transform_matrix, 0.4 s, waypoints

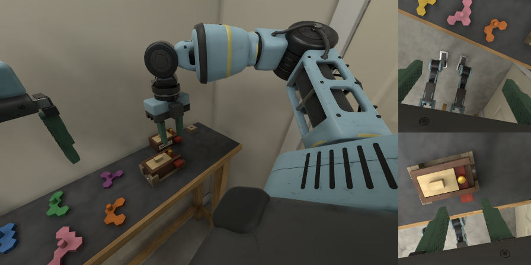R 471 -323 137, 0 0 -100, -17 -98 0, 45. L 431 -34 251, 0 0 -100, 0 -100 0, 110. Base. Camera 190 -72 393, 49 -68 -55, -81 -59 0
right matrix: 0.985 -0.175 0.002 0.471 -0.175 -0.985 -0.003 -0.323 0.002 0.002 -1.000 0.137; gripper: 0.045
left matrix: 1.000 0.001 0.000 0.431 0.001 -1.000 -0.001 -0.034 0.000 0.001 -1.000 0.251; gripper: 0.110
base: 0.000 0.000 0.000

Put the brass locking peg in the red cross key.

right matrix: 0.985 -0.173 -0.003 0.470 -0.173 -0.985 -0.004 -0.323 -0.002 0.005 -1.000 0.139
left matrix: 1.000 0.001 0.000 0.431 0.001 -1.000 -0.001 -0.034 0.000 0.001 -1.000 0.250
